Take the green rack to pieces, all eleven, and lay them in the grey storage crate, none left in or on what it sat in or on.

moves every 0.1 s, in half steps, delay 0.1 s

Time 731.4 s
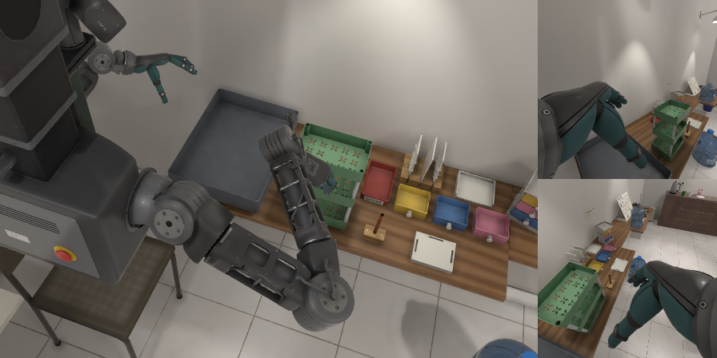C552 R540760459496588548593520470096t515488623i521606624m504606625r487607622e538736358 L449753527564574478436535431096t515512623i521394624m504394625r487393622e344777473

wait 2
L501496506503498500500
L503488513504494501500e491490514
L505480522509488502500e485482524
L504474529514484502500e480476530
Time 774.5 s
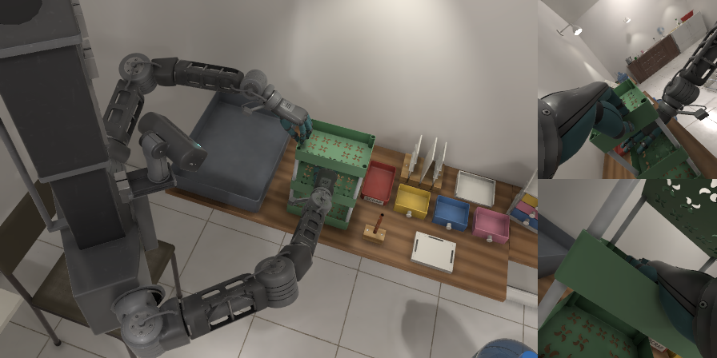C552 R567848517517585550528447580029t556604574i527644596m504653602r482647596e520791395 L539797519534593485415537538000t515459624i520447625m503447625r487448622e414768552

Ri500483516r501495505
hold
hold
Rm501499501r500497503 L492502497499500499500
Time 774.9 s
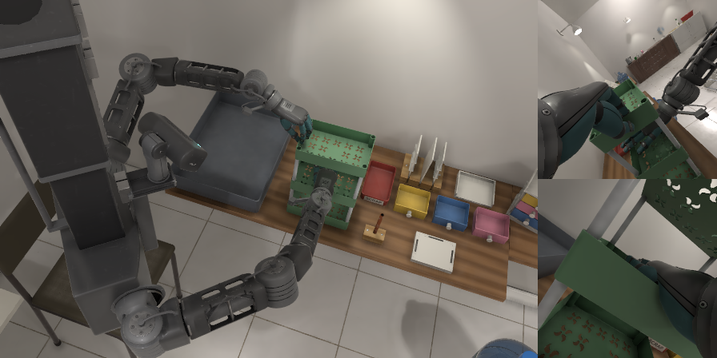C552 R567848517517585550528447580029t556604574i527644596m504653602r483645597e520791395 L539797519534593485415537538000t515459624i520447625m503447625r487448622e414768552

Ri499482516 L487502498497500497500
L483502500
Rm500499502r500497504 L483502500497498497500
Rr500498503 L489500497t505462477r502510495
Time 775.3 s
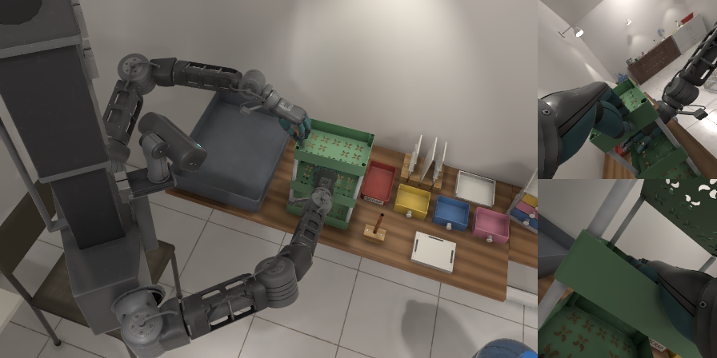C552 R567847517517585550528447580029t556604574i527643597m505652603r483644598e520791395 L538797520536592484416539537000t515459623i520447625m503447625r487448623e413769553

Rm500500501r500497504 L492498497497500497500
Rr500497504 L492498497497500497500
Rm499500500 L490498499497500497500
Rm500498502r500497503 L490494499
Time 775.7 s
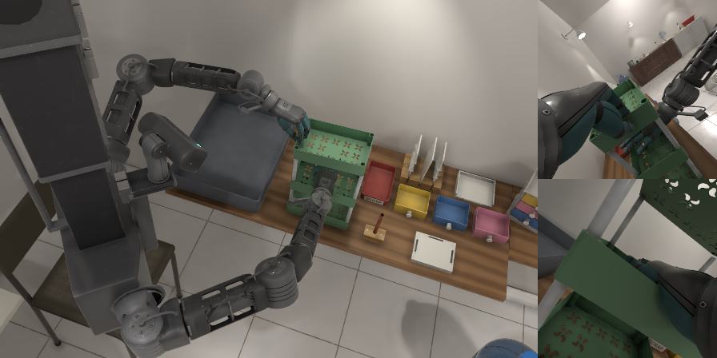C552 R567847517518585550528447580030t556604574i527643597m505655600r482646597e520791395 L538797520537591483417541537000t515459624i520447625m503447625r487448622e411770554

Rr500496505 L490492499497498500500
Ri499484515m500499500r500496504 L492488497
Rm500499501r500497503 L492486497
Rm500499501r500495505 L490484499
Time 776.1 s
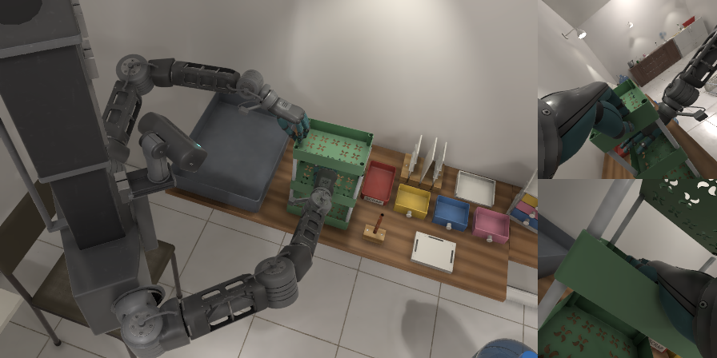C552 R567847517518585550528447580029t556604574i527643597m504653602r482647595e520792395 L538797520537591482416541537000t515459624i520447625m503447625r487448622e411770554

L490482499497500497500
hold
Rr500496504
Rm500501499r501494505
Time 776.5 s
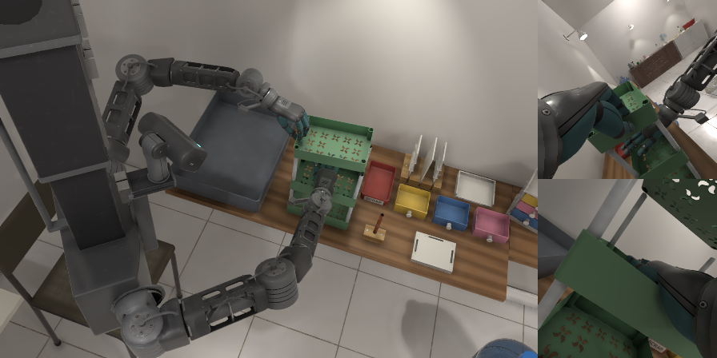C552 R567847518518584551528446580029t556604574i527643598m504653602r482647596e520792395 L537795520538591481417542537000t515459624i520446626m503448624r487450621e411770554

Rr501495504
Ri499485514r501494505 Lm501509496r501507496
Rr501495504 L492496497
Ri500485514r501495504 L490492499
Rr500496502 L490490499
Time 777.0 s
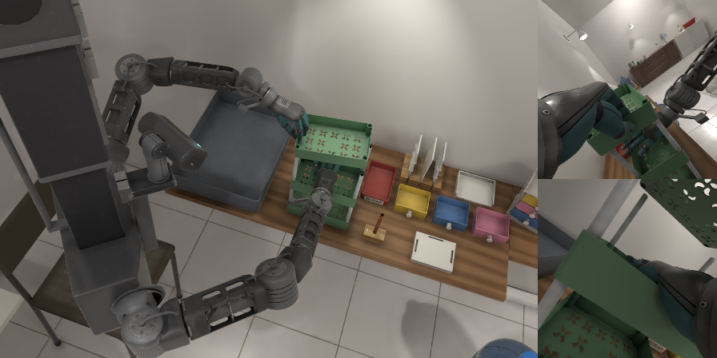C552 R567847518518584551528446580029t556604574i526643597m504654602r482647596e520792395 L537794520538591482417542537000t515459624i520446626m503449624r487451621e411770554

Ri500485514r500496503 L490488499
Rr500497501 L490490499
Rm500499501r500499499 Lt504461477i498526486r502506497
Rr500501498
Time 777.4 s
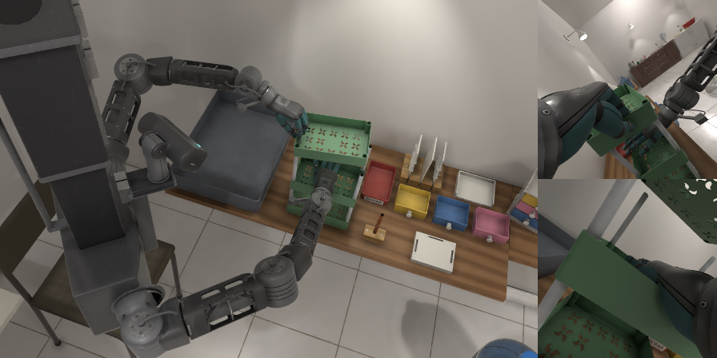C552 R566848517517585550528447580030t556604574i527644596m505654601r482644597e520790395 L536793520538591482417542537000t515459624i520446626m503449624r487452621e410770554

Rr500499501
L493498499
Ri499483516m500499502r500501501
Ri499482516r500500502 L492502497499500501500
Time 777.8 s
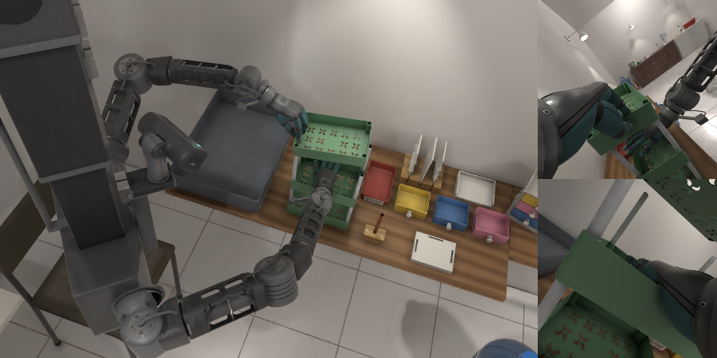C552 R566848517517585549529448580030t556604574i527645595m505654601r482644596e519790395 L536792520538591482417542536000t516459624i522446626m503449624r488451621e410770554

L490506496
Rm500499501 L490500496
L489498497
Ri500483516 L490498499
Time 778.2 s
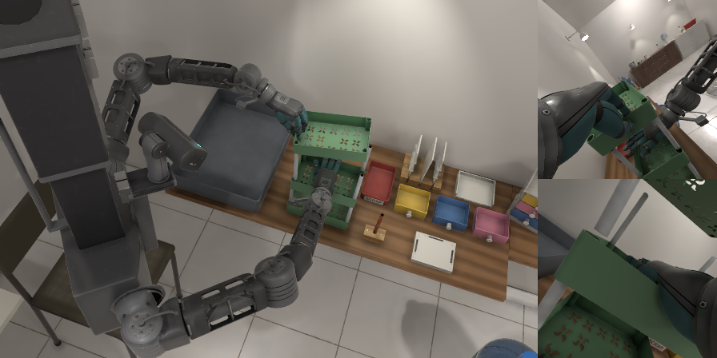C552 R567848517517585550528447580030t556604574i527643597m505655600r482645597e520791395 L536791521538591481417542536000t516459624i522446626m503449624r488451621e409769554

Rm500498502
Rm499497503r501498502
Rr501498503 Lt502462477i497526486r501505497
Rm499497503
Rm500498502 L493502496
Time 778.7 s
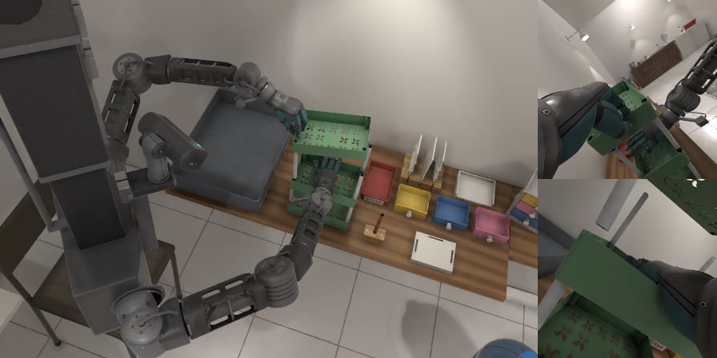C552 R567848517517585550528447580030t556604574i527644596m504653602r483645597e520791395 L535790521538591481417542536000t516459624i522446626m503449624r488451621e409769554

Ri499482516 L493496496
Rm500498502r500498503 L493486496
Ri499482516 L493476496
Rm500499501r500498502 L493474496
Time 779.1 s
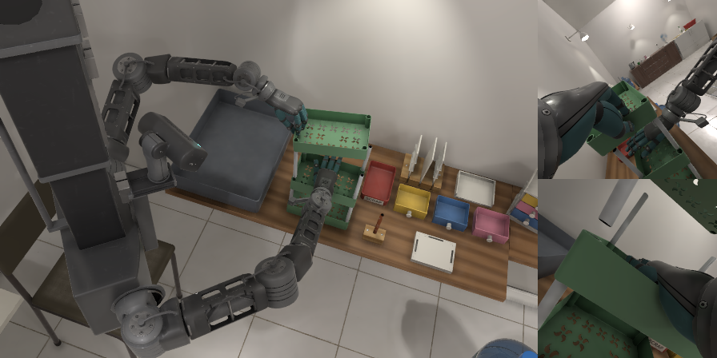C552 R567847517517585550528447580029t556604574i527643597m504652603r482646596e520791395 L535788521538591481417542536000t516459624i521446626m503449624r488451621e409769553

Rm500500501r500497504 L493478496
Rr500496505 L494486494
hold
Rm500499501r501496505 L493502496
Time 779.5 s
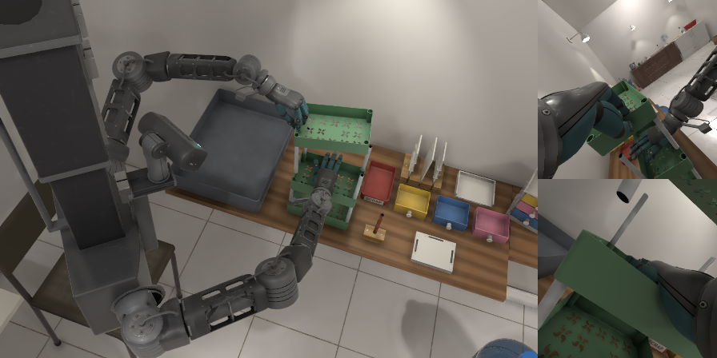C552 R567847518518585550528447580029t556604574i527643597m504653602r482647596e520791395 L535783521538591481417542536000t516459624i521446626m503449624r488451621e410767553

Rm500499501r501495505
hold
Ri499484515r500496504
Rr500496503
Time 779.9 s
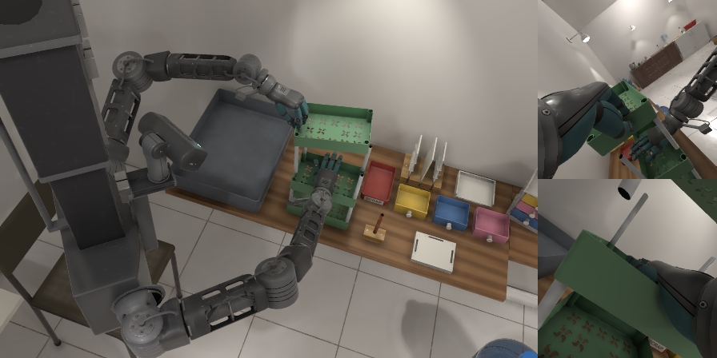C552 R567847518518585550528447580029t556604574i527643597m504653602r483645598e520791395 L535782521538591481417542536000t516459624i521446626m503449624r488451621e410767553

hold
hold
R487550496r500498502
R487542496r500499502 L494504497
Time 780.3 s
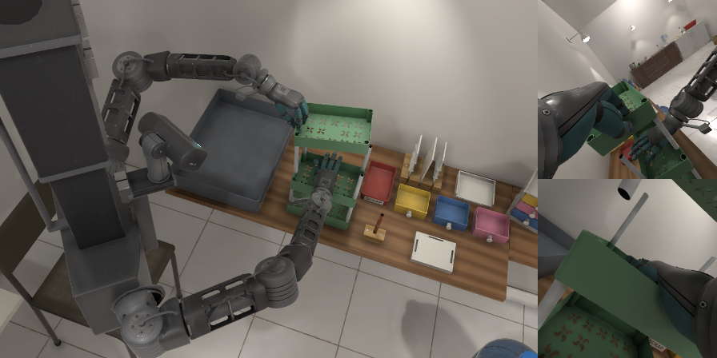C552 R567848517517585550528447580030t556604574i527644596m504654602r482643598e520791395 L535782521538591481417542536000t516459624i521446626m503449624r488451621e410767553

R487524496
R489502497496498501500
R492480497i500483515r501498503
R496462499i501484513m500500499r501500500
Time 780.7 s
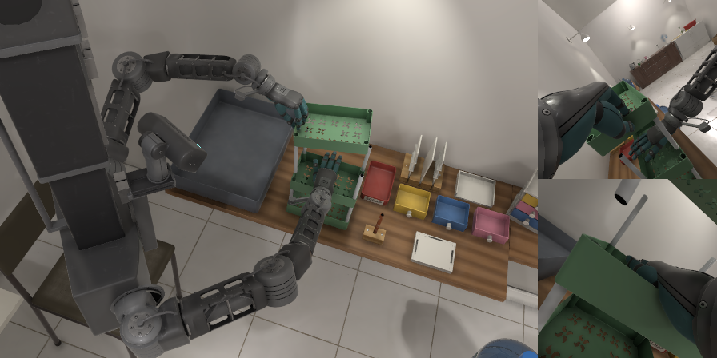C552 R566846517516585550528448580028t556604574i525641600m504653603r482643599e519788396 L535783521538591481417542536000t516459624i521446626m503449624r488451621e410767553

R499454493496500499500m500501499r500502498
R499450487i501501500
R490464465497500500500i500511491 Lt501462478m502509495r500504498
R479482439i500513489
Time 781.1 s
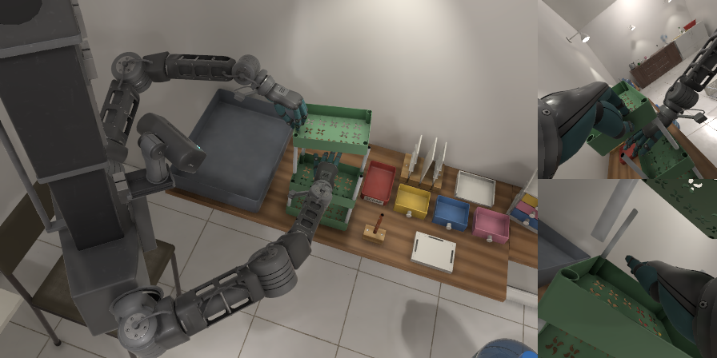C552 R565837516517586548528449582021t556604574i526626612m504654602r483644598e517777396 L535783520537591481417542536000t516459624i521446626m503449624r488451621e410767553

R472492418499500501500i500511490
R470498406i500508492
R467500404e518502387
R465502405i500502497
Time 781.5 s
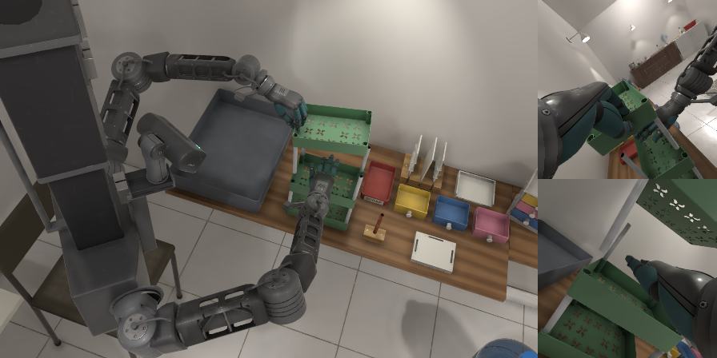C552 R559833500517587547528450582028t556604574i526641600m504654602r483644598e523775376 L535783520537591481417542536000t515459624i521446626m505448624r487451621e410767553

R467500406
R470500406
R474500416500498503500
R478502432
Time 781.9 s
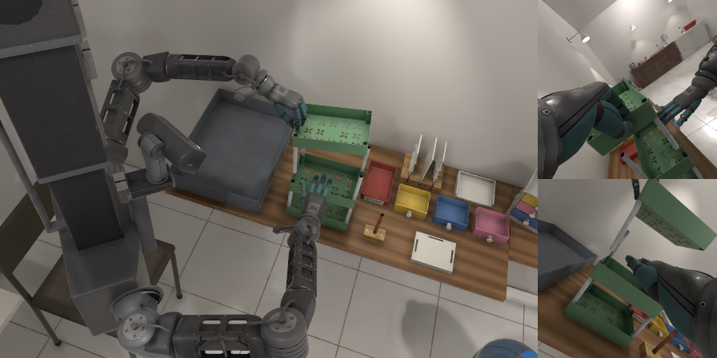C552 R552833479517586547528450582029t556604574i526643597m504654602r483644598e523776353 L535783520538591481417542536000t515459624i521446626m505448624r487451621e410767553

R483502455
R490502473
R496502487
hold
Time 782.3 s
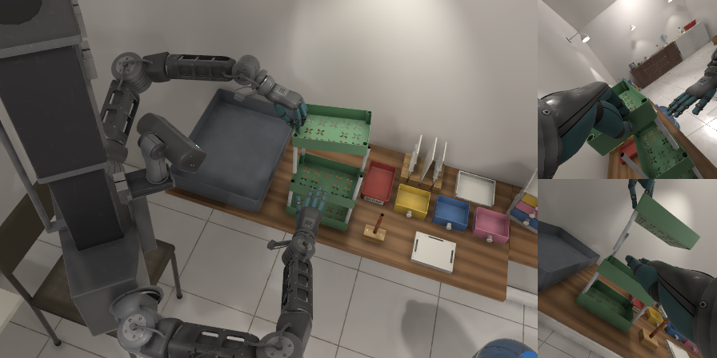C552 R548833468516586548527450582029t556604574i526643597m504654602r483644598e521776341 L535783520537591481417542536000t515459624i521446626m505448624r487451621e410767553

Li497527485m499508495
hold
hold
Rt510492505i498496506m500494506r500499501
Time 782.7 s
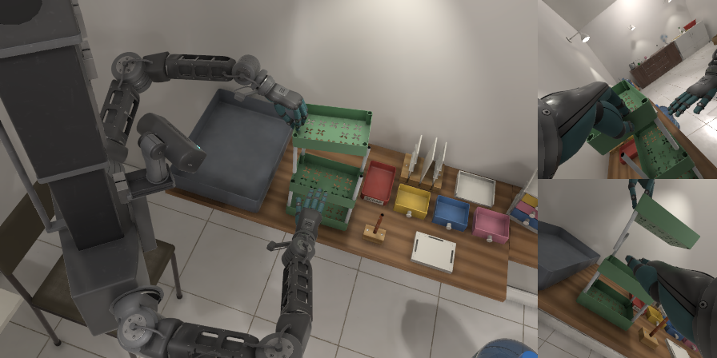C552 R548833468516587547527450582029t556604574i526643597m504654602r483644598e521776341 L535783520537591481417542536000t515459624i522446626m503448624r487450621e410767553

Rt523467521i494484516m499456524r501475517
Rt514437538i491476520m500409510r504430519
Rt480414545i491468520m502404471r507404485
Rt442414530i495477513m503438449r506425452
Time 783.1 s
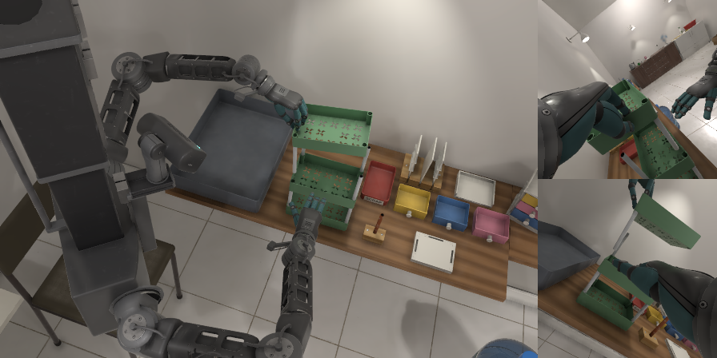C552 R548833468516587547527450582028t576561603i519624615m503583623r485595620e521776341 L535783520537591481417542536000t515459624i522446626m503448624r487450621e410767553

Rt450443512r504466452
Rt466470499
Rr500500492
Rt493506500i499495501
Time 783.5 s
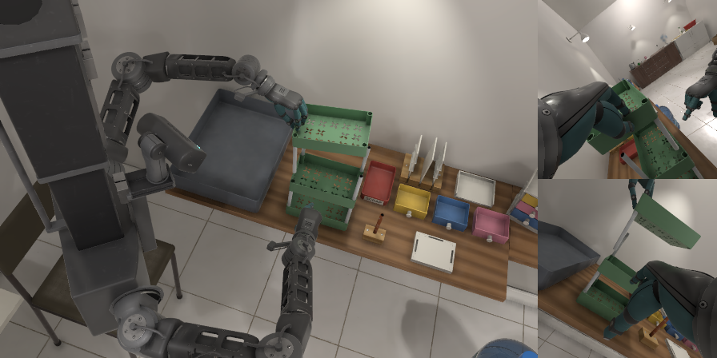C552 R548833468516587547527450582068t522491624i516605624m506544575r490540569e521776341 L535783520537591481417542536000t515459624i522446626m503448624r487450621e410767553

R500496503501502504500t496512501i499488501
R499492504506502509500t498513501i499488501
R497486508510504516500t500510496i500492499
R494482511513506524500t500510490i500491490
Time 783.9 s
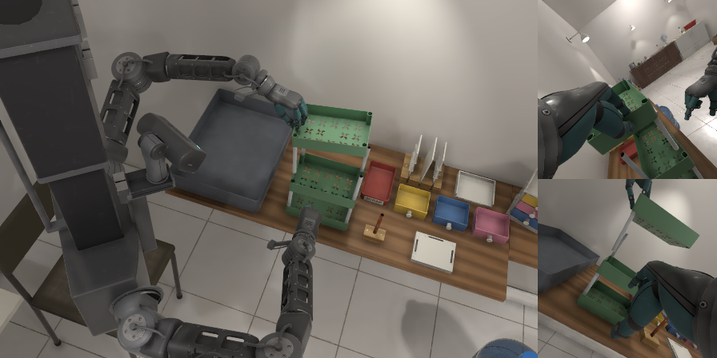C552 R548832468513586549530449581053t515500625i515593626m506544575r490540566e521776341 L535783520537591481417542536000t515459624i522446626m503448624r487450621e410767553

R493478513514506528500t501512483i501490485
R493474513515506530500t500509486i501490484
R494476514517506531500t501511491i501491490
R493476515517506531500t501511497i501490496
